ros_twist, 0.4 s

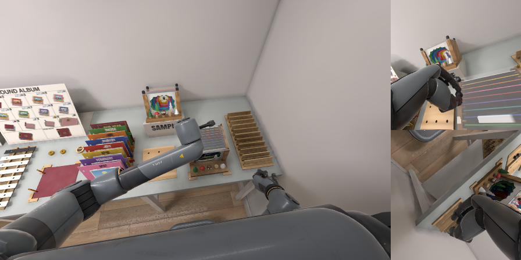R 300 -360 107, 56 -72 -40, 41 66 -63, 15, tips 16 31 123, 25 63 124, 6 62 124, -13 40 66. L 512 -35 179, 2 -17 -99, -93 -36 4, 2, tips 16 -33 123, 25 -59 124, 6 -44 64, -14 -42 56. Base. Head -8 55. Camera 121 -10 776, 57 -8 -82, -14 -99 0

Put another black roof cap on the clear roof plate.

right_twist: {linear: {x: 0.000, y: 0.000, z: 0.000}, angular: {x: 0.00, y: 0.00, z: 0.00}}
right_gripper: {position: 0.015}
right_thumb: {thumb_x: 0.000, thumb_y: 0.000, thumb_z: 0.000}
right_index: {index_x: 0.000, index_y: 0.000, index_z: 0.000}
right_middle: {middle_x: 0.000, middle_y: 0.000, middle_z: 0.000}
right_ring: {ring_x: 0.000, ring_y: 0.000, ring_z: 0.000}
left_twist: {linear: {x: 0.061, y: -0.171, z: 0.035}, angular: {x: 0.00, y: 0.00, z: -0.68}}
left_gripper: {position: 0.000}
left_thumb: {thumb_x: 0.000, thumb_y: 0.000, thumb_z: 0.000}
left_index: {index_x: 0.000, index_y: 0.000, index_z: 0.000}
left_middle: {middle_x: 0.000, middle_y: 0.000, middle_z: 0.000}
left_ring: {ring_x: 0.000, ring_y: 0.000, ring_z: 0.000}
cmd_vel: {linear: {x: 0.000, y: 0.000}, angular: {z: 0.000}}
head: {pan: 0.00, tilt: 0.00}
